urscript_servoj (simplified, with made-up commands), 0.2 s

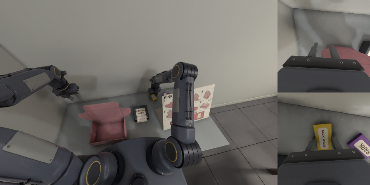R joints 4 57 -6 81 -22 42 -4, 549 -248 15, 0 0 -100, 24 -97 0, 51. L joints -9 15 -21 97 -15 59 -6, 458 328 263, 11 0 -99, 0 -100 0, 40. Torso joints 573. Base. Camera 47 -13 760, 61 -11 -79, -18 -98 0
right: servoj([0.0669, 0.9897, -0.1086, 1.4196, -0.3921, 0.7292, -0.0746])
right: rq_move(136)
left: servoj([-0.1499, 0.2693, -0.3656, 1.6876, -0.2644, 1.0354, -0.0986])
left: rq_move(162)
set_torso([0.573])
set_base([0.000, 0.000, 0.0000])

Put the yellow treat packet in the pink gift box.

right: servoj([0.0573, 0.9537, -0.1050, 1.4304, -0.3875, 0.7563, -0.0768])
right: rq_move(144)
left: servoj([-0.1500, 0.2684, -0.3657, 1.6886, -0.2647, 1.0350, -0.0986])
